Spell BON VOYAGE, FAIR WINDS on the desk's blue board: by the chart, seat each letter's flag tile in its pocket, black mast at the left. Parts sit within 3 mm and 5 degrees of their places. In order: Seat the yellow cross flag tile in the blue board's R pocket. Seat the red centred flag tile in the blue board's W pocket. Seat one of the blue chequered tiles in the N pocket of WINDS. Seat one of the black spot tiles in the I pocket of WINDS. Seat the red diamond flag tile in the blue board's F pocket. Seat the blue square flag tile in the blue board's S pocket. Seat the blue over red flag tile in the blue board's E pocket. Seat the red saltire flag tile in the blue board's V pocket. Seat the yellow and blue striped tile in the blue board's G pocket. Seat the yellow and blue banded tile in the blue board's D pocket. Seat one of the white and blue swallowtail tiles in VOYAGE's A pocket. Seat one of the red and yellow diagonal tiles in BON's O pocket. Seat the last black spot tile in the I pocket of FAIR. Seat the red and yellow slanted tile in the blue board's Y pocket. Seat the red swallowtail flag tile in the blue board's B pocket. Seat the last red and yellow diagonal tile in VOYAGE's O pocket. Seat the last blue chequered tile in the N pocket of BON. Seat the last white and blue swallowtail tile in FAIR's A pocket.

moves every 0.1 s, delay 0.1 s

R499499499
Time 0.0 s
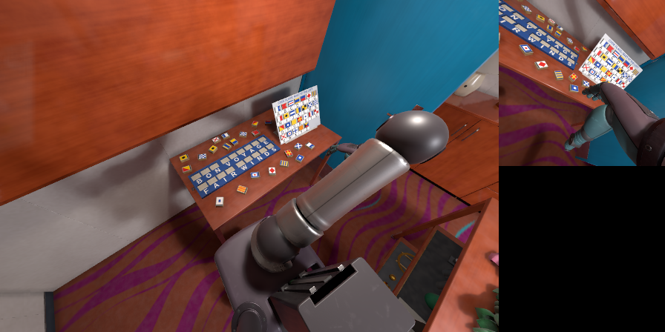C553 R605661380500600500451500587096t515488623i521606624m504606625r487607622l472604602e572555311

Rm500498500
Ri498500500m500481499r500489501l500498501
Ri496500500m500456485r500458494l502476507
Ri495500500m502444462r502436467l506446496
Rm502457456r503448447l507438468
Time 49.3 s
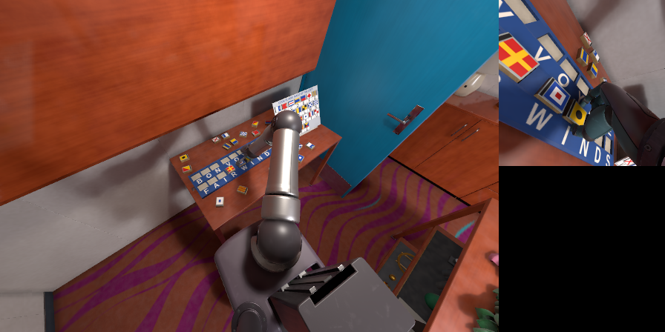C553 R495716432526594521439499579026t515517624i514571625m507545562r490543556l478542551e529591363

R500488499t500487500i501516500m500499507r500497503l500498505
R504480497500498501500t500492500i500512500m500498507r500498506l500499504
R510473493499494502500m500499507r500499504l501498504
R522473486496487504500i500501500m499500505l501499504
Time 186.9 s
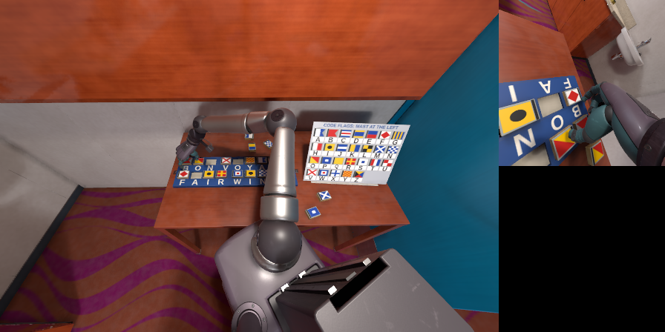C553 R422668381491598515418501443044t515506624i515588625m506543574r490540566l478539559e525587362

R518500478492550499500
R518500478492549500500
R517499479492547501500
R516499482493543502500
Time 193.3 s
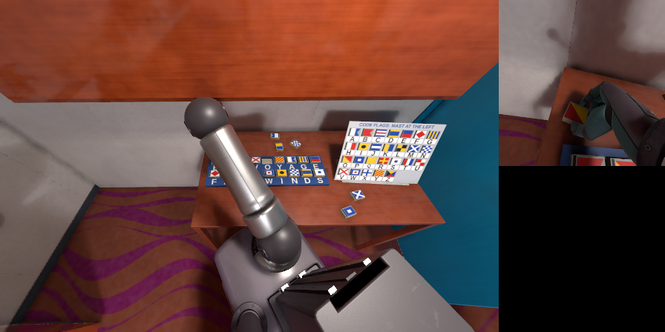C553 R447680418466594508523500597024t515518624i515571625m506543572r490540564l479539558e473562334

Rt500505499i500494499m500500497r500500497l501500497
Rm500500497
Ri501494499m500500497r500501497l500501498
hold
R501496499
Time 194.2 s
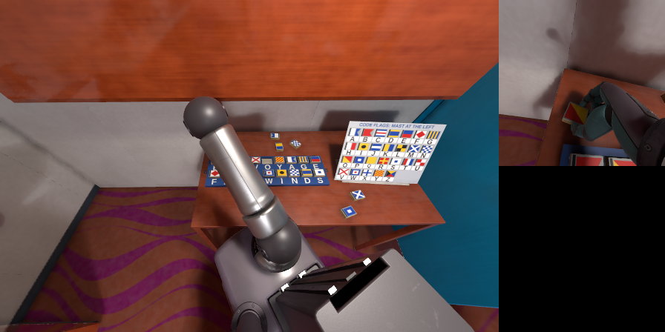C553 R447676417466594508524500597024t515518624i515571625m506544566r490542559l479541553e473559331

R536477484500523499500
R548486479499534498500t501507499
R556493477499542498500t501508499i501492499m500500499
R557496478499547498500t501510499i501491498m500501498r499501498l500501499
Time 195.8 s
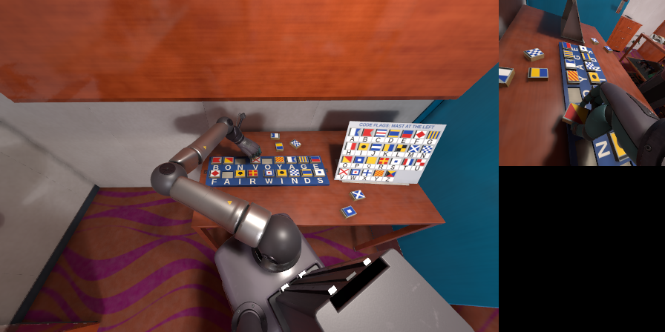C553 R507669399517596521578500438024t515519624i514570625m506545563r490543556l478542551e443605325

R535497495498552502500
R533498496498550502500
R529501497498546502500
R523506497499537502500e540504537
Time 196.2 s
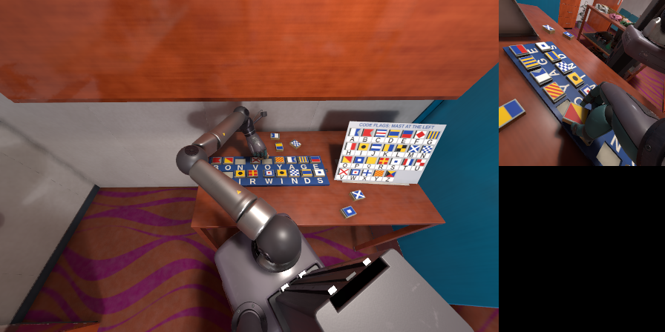C553 R518669398524597508531500405024t515519624i514570625m506545563r490543556l478542551e458605343

R515510498499525502500e528507524
R508512498500514501500t500511498i502489498
R504511499t500507499i501493499
R502508499t500506499i501495499m500499501r500500501
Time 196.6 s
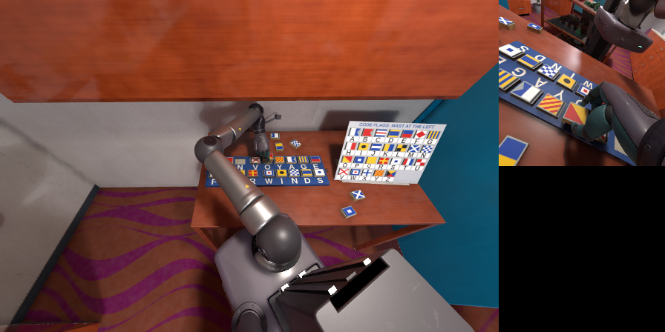C553 R522671397524597500504499400024t515519624i514570625m506545563r490543556l478542551e464607349

Ri501494499m500499502r500499502l501499501
Rl501499502
Rm500500502
hold
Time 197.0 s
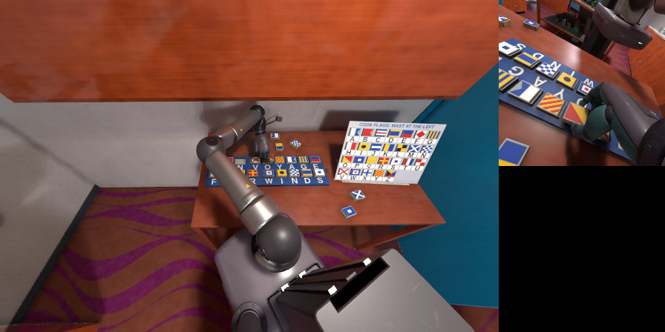C553 R522673397524597500502499400024t515518624i515571625m506544565r490542558l479541553e465608349

hold
R498502498
R496504498500500499500
R496507498
R498507499
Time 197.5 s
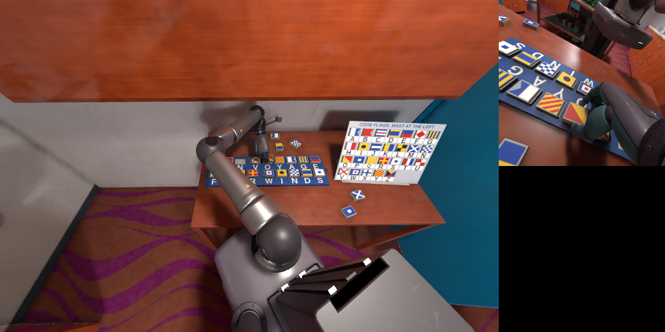C553 R522674396524597500502499400025t515518624i515571625m506544565r490542558l479541553e464608349

R501506499
R503504499
R502504499500500497500
R499504499500500493500
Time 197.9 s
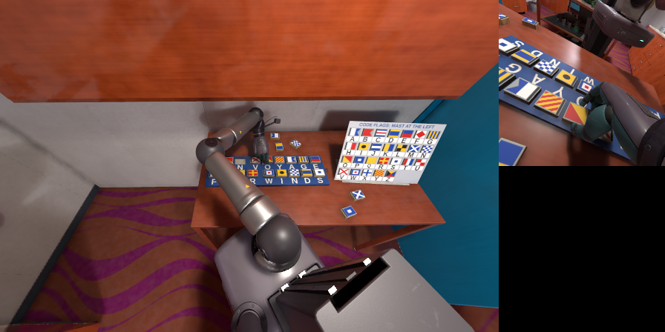C553 R522676396525597500502499400025t515518624i515571625m506544565r490542558l479541553e464609349

R497505500500500490500
R496504499500500490500
R498503499
hold
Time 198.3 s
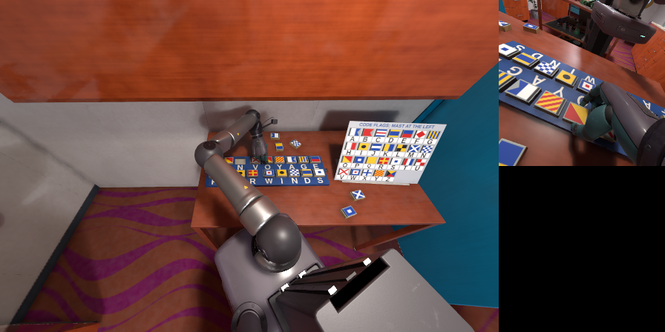C553 R521678396534594500502499400025t515518624i515571625m506544565r490542558l479541553e462613347

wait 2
Rt500503500i500497500
R500499500t500499500i500499500
R500498500t500498500i500502500
R500496500t500496500i500504500
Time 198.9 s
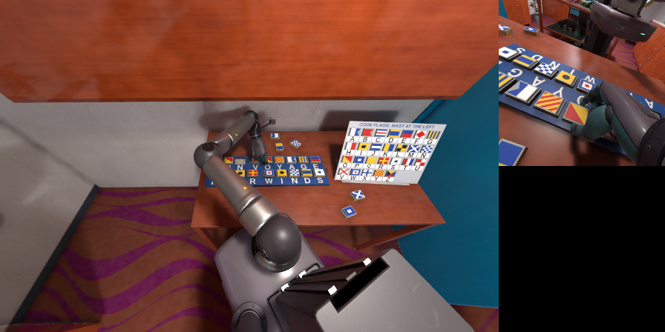C553 R521678396536593500502499400026t515517624i515572626m506544565r490542558l479541553e461613347

R501490499t500490500i500513500m500500502r500500502l500500502
R502484499500499500500t500488500i500515500m500499505r500498503l500498503
R504477501500495500500t500492500i500511500m500500506r500497504l501498503
R508473504500490500500t500497500m500500505r500498504l501498503e495491495
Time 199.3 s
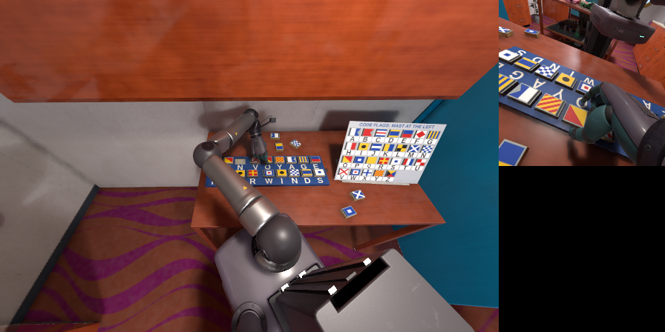C553 R521674396536593500503499400042t515507624i515585626m506544569r490541561l478540555e461612347

R514476509500481501500m500500504l500500502e494494495
R520483512500474502500r500500502l500500502
R525490515499467503500r500500502
R528494516499464503500m500500501l500500502
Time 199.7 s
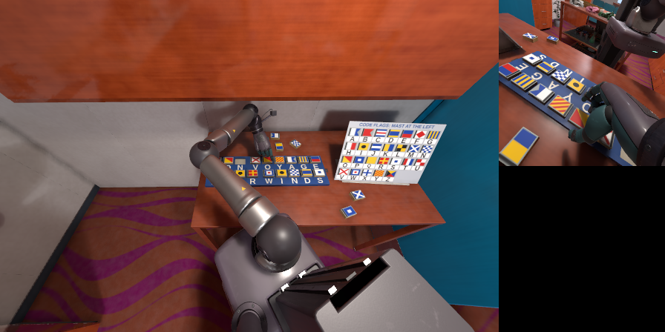C553 R526668400533594507524499403045t515506624i515587626m506544574r490539564l479539558e459609345

R529495518499462503500
R530496518499461502500r500501501
R530497519498460502500e493493492
R529498519498460502500
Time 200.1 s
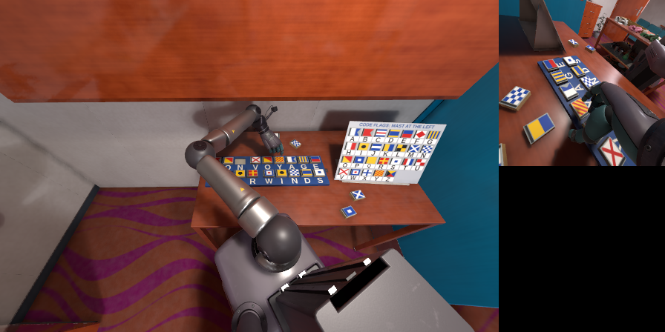C553 R535666406524595518563499422045t515506624i515587626m506544574r490540566l478539559e457606343

R529498519498461501500
R530498519498461501500
R530499519498461501500
R530500519498461501500
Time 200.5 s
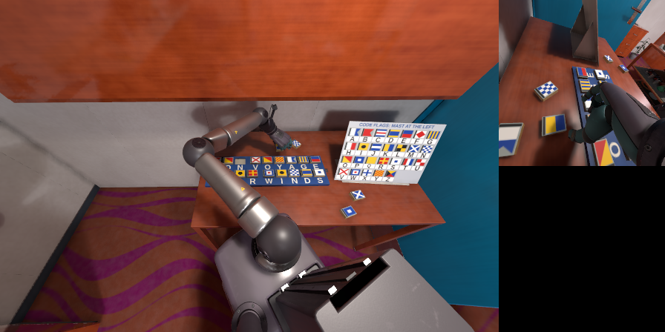C553 R544666413512596524590499457045t515506624i515587626m506544574r490540566l478539560e457602342

R530500520498461500500
R530500520497461500500
R530501520497461500500
R530502520497462500500
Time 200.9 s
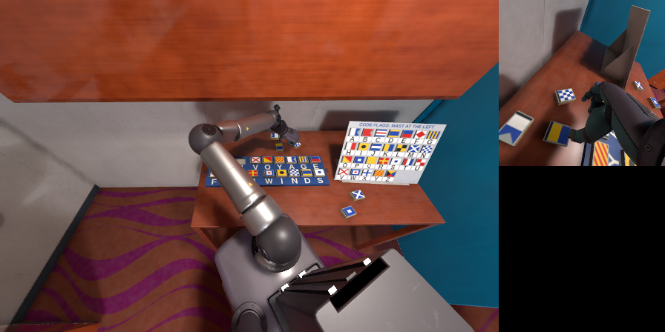C553 R554666421499598521600500506045t515506624i515587626m506544574r490540566l478539560e468586346

R530503520498462499500
R529503520498462499500
R527505519499465499500
R523507517499469499500
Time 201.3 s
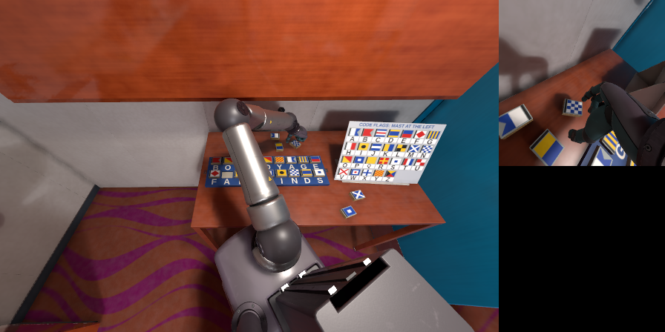C553 R562668426492598516590501543045t515506624i515587626m506544574r490540566l478539560e486573350

R517510513500478499500
R510511508501486499500
R504511504501493500500
R501509501
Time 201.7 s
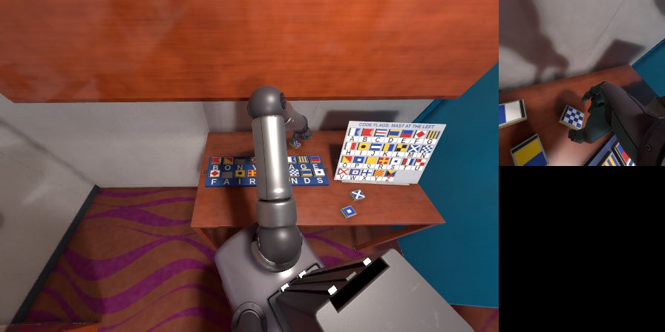C553 R567672430489599513577500564045t515506624i515587626m506544574r490540566l478539560e509565351

hold
R500502499
R500500499
hold
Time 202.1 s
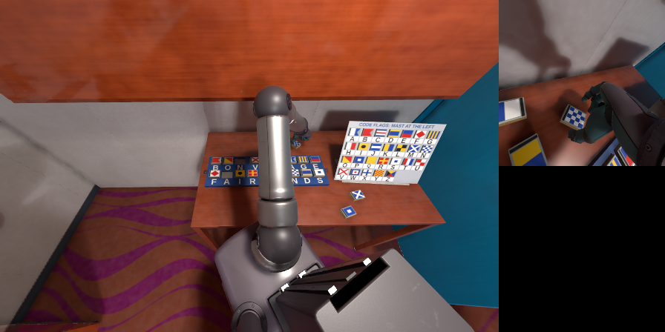C553 R567674431489599513576500565045t515506624i515587626m506544574r490540566l478539560e513565352

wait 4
R499499499
hold
hold
R500499499
hold
hold
R500503499t500511500i500490500
R500507499
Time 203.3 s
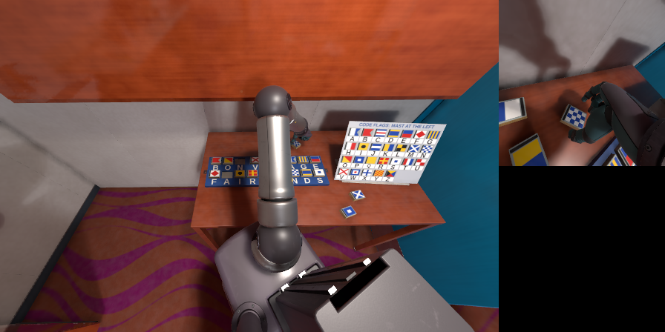C553 R567674431489599513576500565044t515506624i515587626m506544574r490540566l478539560e513565352

R501512498t500511500i500490500
R501515499t500509500i500494500
R501514499t500503500i500494500
R500511499t500502500i500495500
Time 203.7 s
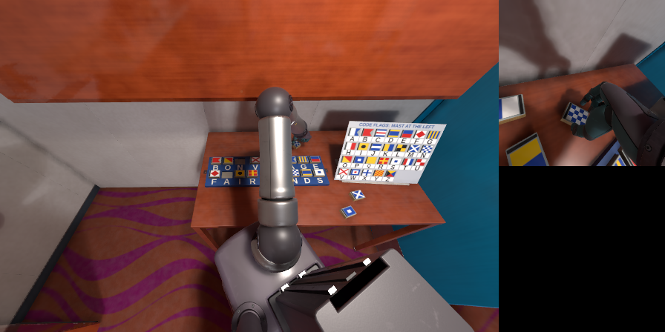C553 R567678430489599513576500565025t515519625i515576626m506544574r490540566l478539560e514566353

Rt500499500i500497500
Rt501505499i501493499m500500499r500500499l501501499
Rt501510498i501490498m500500497r500500497l501501497
Rt500511498i501490498
Rt500513498i501487498m500500497r500500497
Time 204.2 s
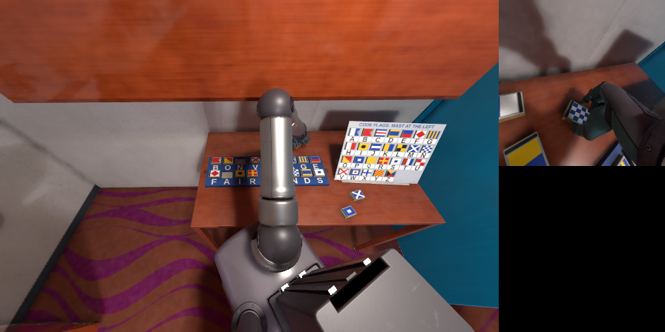C553 R567680430489599513576500565023t515520624i515573626m506544573r490540565l479539558e515568354

Rt500514497i501486497m500500497r500500497l500500498
Rm500500497l500500498
Rt501513498i502487497m500500497r500500497l500501498
R500496499t501511498i502488497m500500497r500500497l501501498
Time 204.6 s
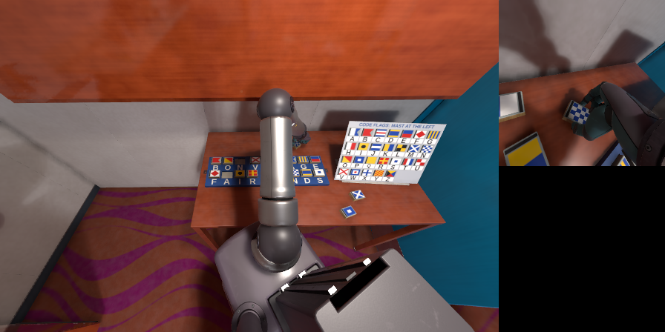C553 R567680430489599513576500565023t515520624i515572626m506544569r490540561l479540555e515568354

R500490499m500500497l500501498
R497480498i501489498m500500497r500501497l500501498
R492470496500498500500t501514498i501488498m500500497l500500498
R480465491500494499500i501487497l500501498
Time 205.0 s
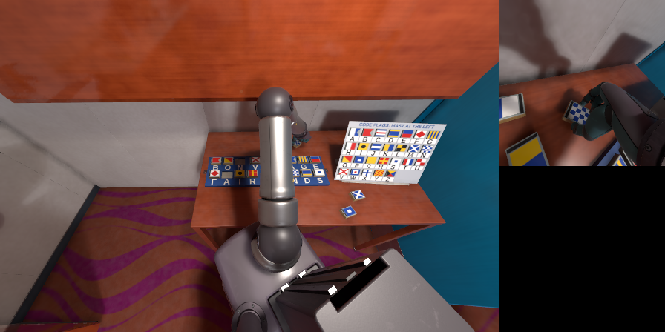C553 R567677430489599513576500565023t515520624i515572625m506544565r490541558l478541553e514566353

R464466485499489499500m500501498r499501499
R449472479498484498500t502512497i502487497
R436481474498481498500t501512498i502488498r500502499
R430489471498479498500
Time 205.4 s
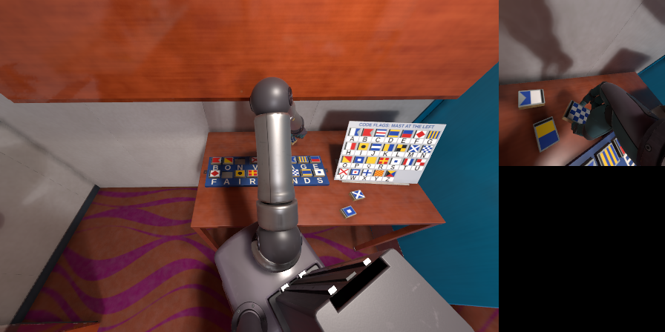C553 R552666424489599510565500576023t515520624i515572625m506545563r490542556l478542551e510553342

R427493470498478498500t500513498
R427496470498477498500t501514497i501487497
R426497470499477497500t501513498r499500500
R426499470499477497500
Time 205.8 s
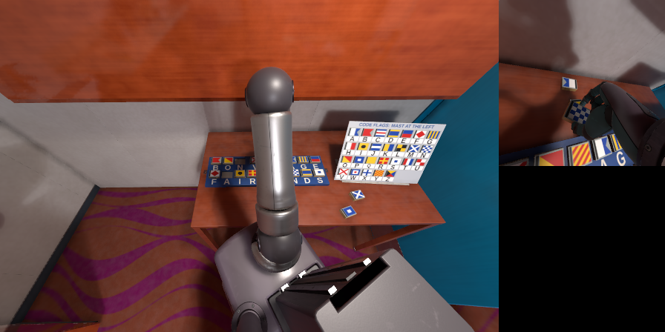C553 R528664414490599505544500590023t515520624i515572625m506545563r490543556l478542551e508545332

R426501470499477497500t501511498i502489498
R427503470499477498500
R427506469499477498500t501511498
R431508471499479498500t501512498
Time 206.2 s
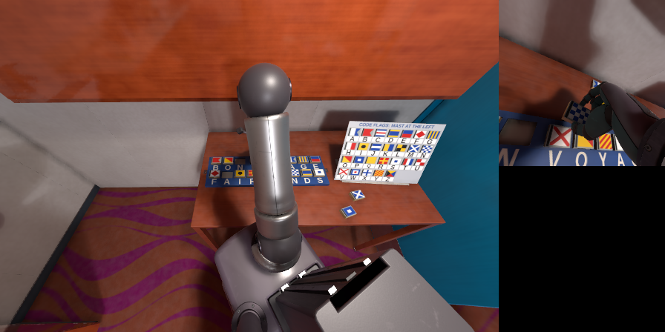C553 R507665406492600503522499598023t515520624i515572625m506545563r490543556l478542551e505542327

R438513474499481498500t501513498i501488498e487501498
R451515480500485498500e491504504
R468517486500490499500
R483515492t501511498i501488498
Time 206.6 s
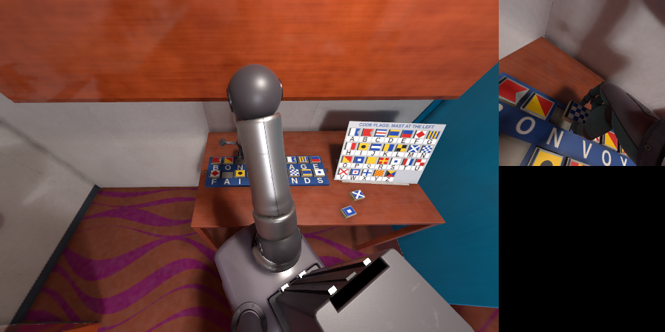C553 R486670397495600501500499600023t515520624i515572626m506545563r490543556l478542551e500542326

R494512496t501509498i501490498
R498508498500499500500t501508498i501491498
R500504499t501507499i501492499m500500501
Rt501509499r500500501l500500501
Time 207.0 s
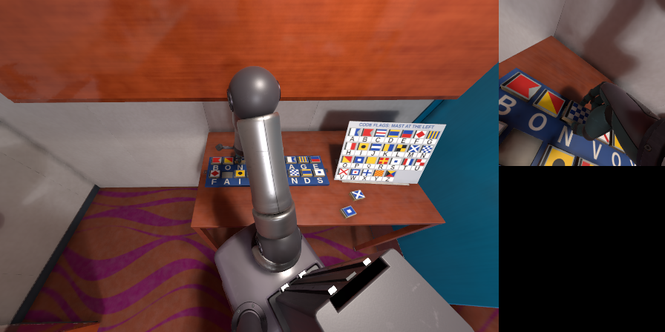C553 R484673396495600500498499600024t515520624i515572626m506545563r490543556l478542551e500544329

Rt500513498i501488498
Rt500514498i501487497
Rt500511498i501489497m500500499r500500499l501500499
R501500500t501507499i501492498
R502502500500500501500t501506499i501493499m500500501r501500500l501499500
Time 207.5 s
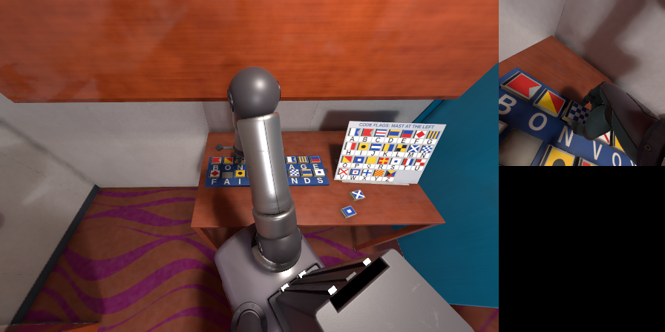C553 R484673396495600500498499600023t515520624i515572626m506545563r490543557l478542552e500544329

R502504500500499501500t501510498i502491498r500500501
R502506500t501514498i502487498m500500501
R501507499t501514497i502486497m500500499r499500500
R499506499l500501499
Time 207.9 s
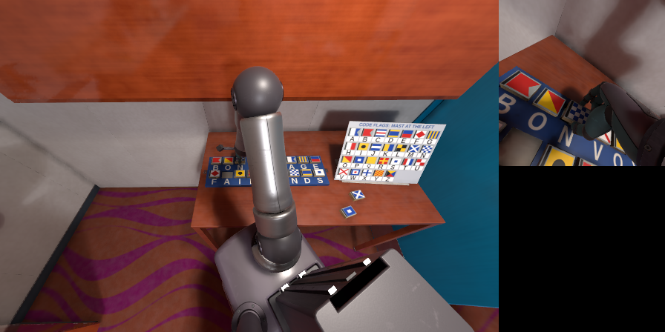C553 R485675396494600500497500600023t515520624i515572625m506545564r490543557l478541552e502545331

R498505499500500501500r500501499
R500504499500500504500
R503504499500500507500
R505504499500500509500
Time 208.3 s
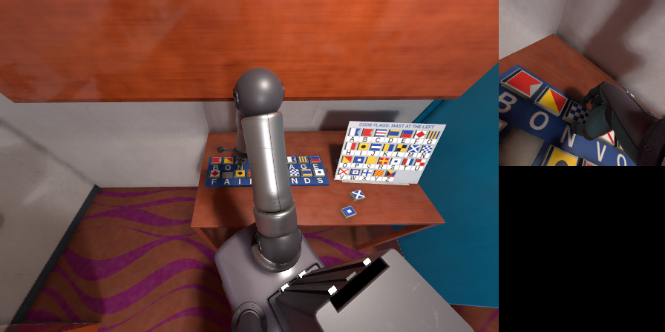C553 R484677396493600500497500600023t515520624i515572625m506545563r490543556l478542551e503546333

R505504500500500510500
hold
hold
hold
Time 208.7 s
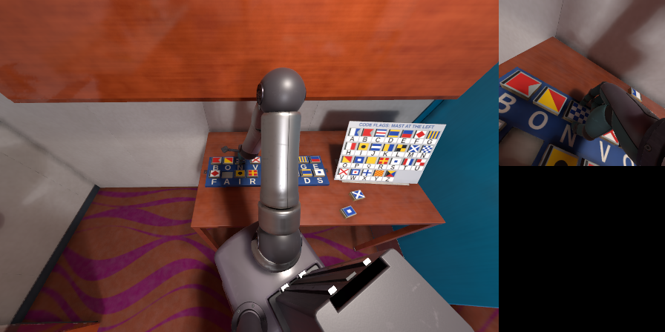C553 R485678396484599500497499600023t515520624i515572625m506545563r490543556l478542551e515548337

hold
hold
R500498499t500507499i500493499
Rt499500500i500499500
R500497499t500498500i500502500
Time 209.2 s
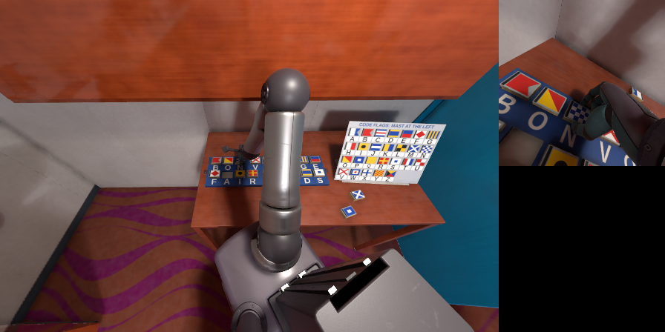C553 R485678396483598500497499600023t515520624i515572625m506545563r490543556l478542551e517548337

R501496499t500496500i500504500
R501491499t500490500i500511500m500499503r500499502l500499501
R501485501t500486500i500514500m500500506r500498506l501497503
R504480506500501498500t500490500i500511500m500500506r500499504l500499504
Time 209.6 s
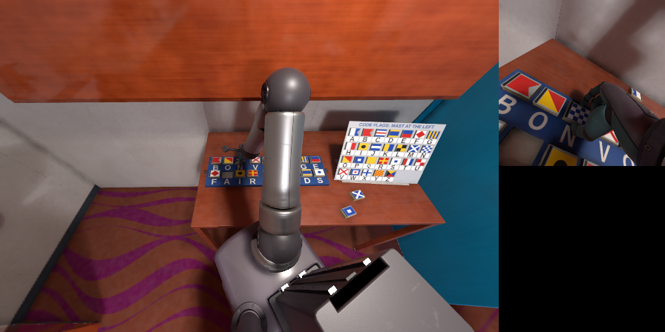C553 R485677396483598500497500600030t515516624i515577626m506545563r490543556l478542551e517547336

R510478513500503495500i500505500m500500506r500497504l500499503
R523483523503507490500m500499505r500498504l500499505
R537489530505511487500m500499504
R551494535507512485500m500500503l501500504
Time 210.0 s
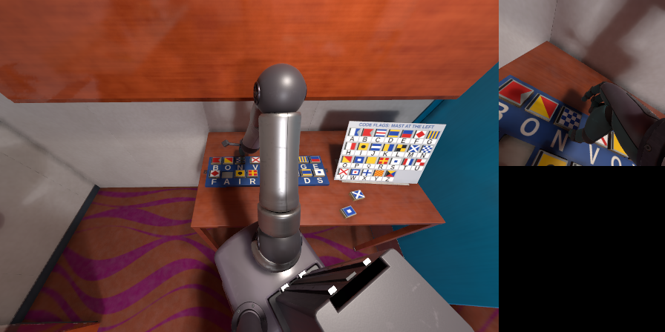C553 R488671400487599501500499600045t515506624i515588626m506544571r490540562l478540555e511544331

R561497536507511485500r500500502l501500502
R566498536506508487500
R567499538505506488500r500501501
R565501541504503489500
